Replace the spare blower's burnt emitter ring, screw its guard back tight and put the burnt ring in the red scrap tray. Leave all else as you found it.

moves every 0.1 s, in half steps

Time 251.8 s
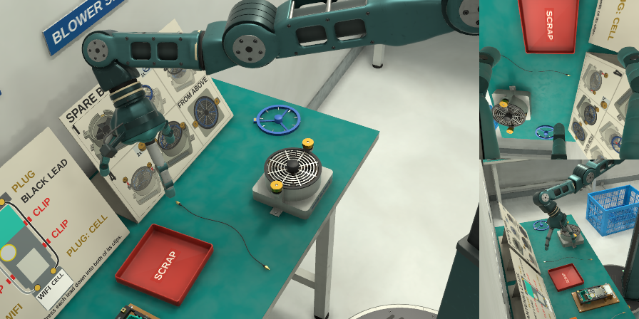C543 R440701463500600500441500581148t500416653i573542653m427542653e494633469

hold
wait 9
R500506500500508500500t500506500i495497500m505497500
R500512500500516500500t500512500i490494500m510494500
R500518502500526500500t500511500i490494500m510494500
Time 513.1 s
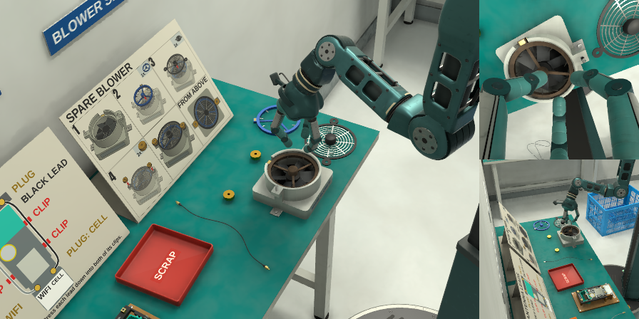C543 R515731507500600500600500507034t500474653i522513653m478513652e575681460

R478532466500504502500
R486532476
R492522486500502500500
R496510494
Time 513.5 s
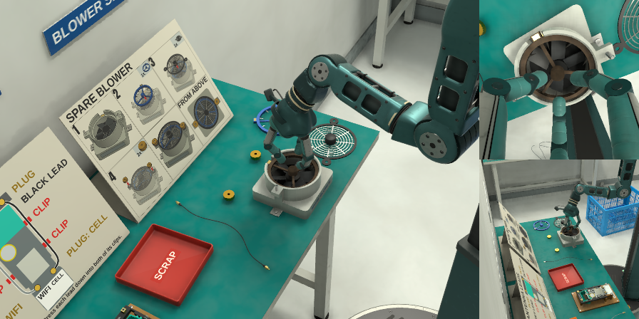C543 R511737502500600500600500505034t500474653i522513653m478513652e577681458

hold
hold
hold
R502504500
R502506500
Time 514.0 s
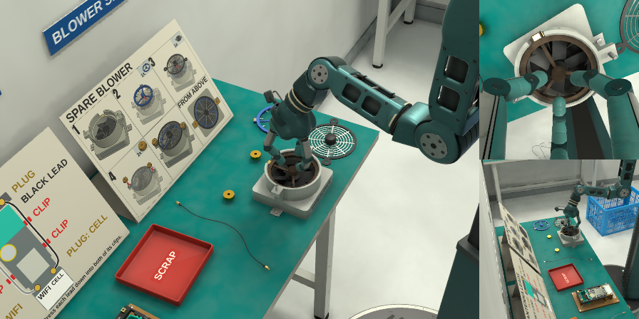C543 R511738502500600500600500505034t500474653i522513653m478513652e577681458

R500510500
R500510500
R500512500
R500512500
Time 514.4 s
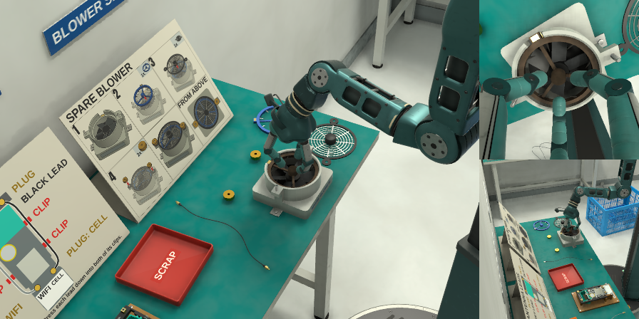C543 R512741502500600500600500505034t500474653i522513653m478513652e577681458

R498512500
R498512500
R500512500
R500510500
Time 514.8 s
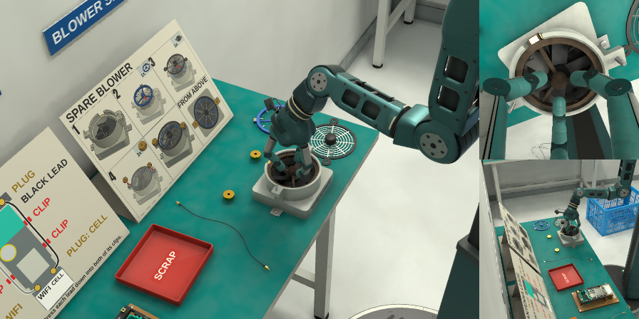C543 R511743502500600500600500505034t500474653i522513653m478513652e577681458

R500510500
R500512500
R500512500
R500508502
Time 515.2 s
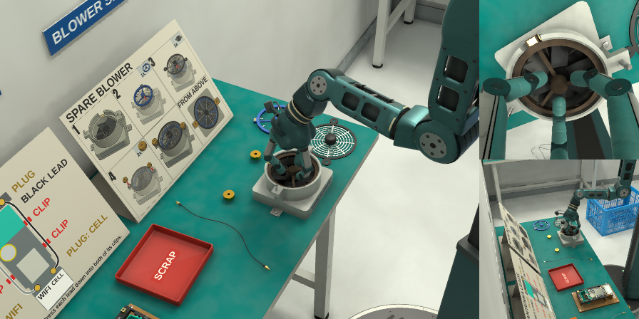C543 R511746502500600500600500505034t500474653i522513653m478513652e577681458

R500506502
hold
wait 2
Rt500506500i495497500m504498500
hold
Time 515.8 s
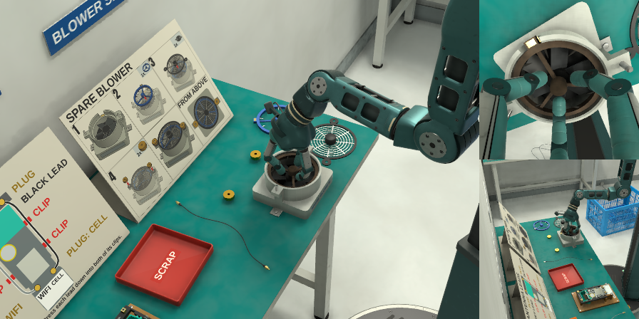C543 R511746502500600500600500505034t500474653i522513653m478513652e577681458

Rt500506500i495497500m504497500
Rt500506500i495497500m505497500
Rt500506500i495497500
Rt500506500i495497500m505497500
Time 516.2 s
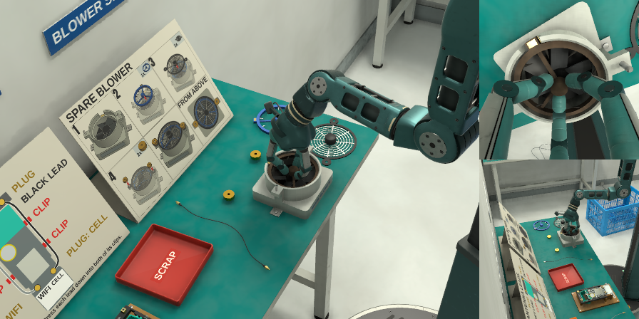C543 R511746502500600500600500505020t500482653i516509653m483510653e577681458

Rt500503498i495497497m504498498
Rt500508495i489494493m510494494
Rt500513493i484491490m516491491
Rt500513493i483490490m517490490
Rm516491491
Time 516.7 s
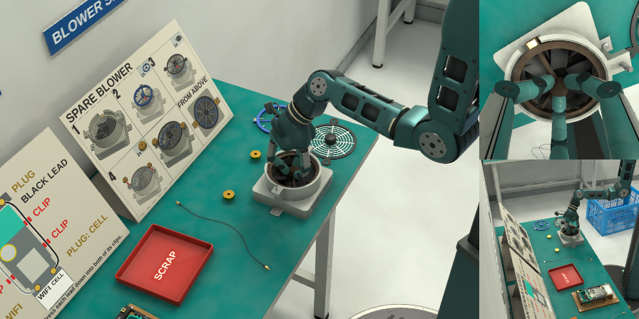C543 R511746502500600500600500505016t500484652i514508652m485509652e577681458

hold
Rt500512494
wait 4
R500496498
R500492498
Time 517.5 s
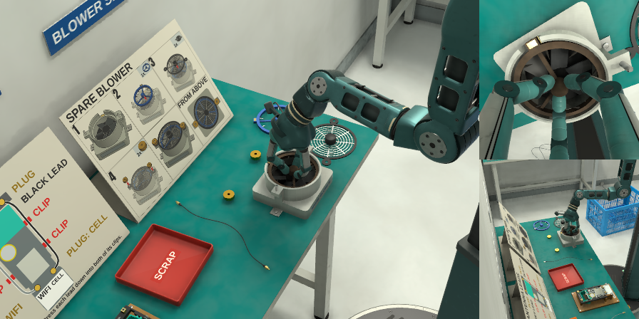C543 R511746502500600500600500505016t500485652i514508652m485509652e577681458

R500490500
R500490500
R500488500
R502488498
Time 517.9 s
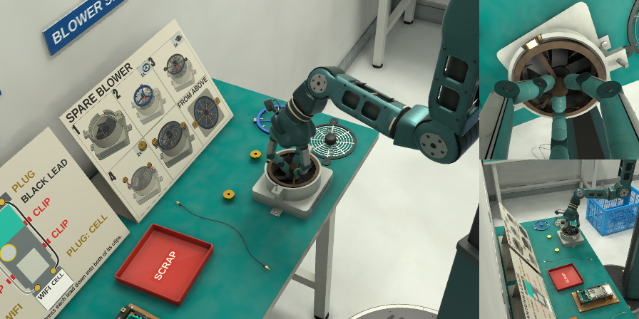C543 R511744502500600500600500505016t500485652i514508652m485509652e577681458

R500488500
R500488500
R500488500
R500490500
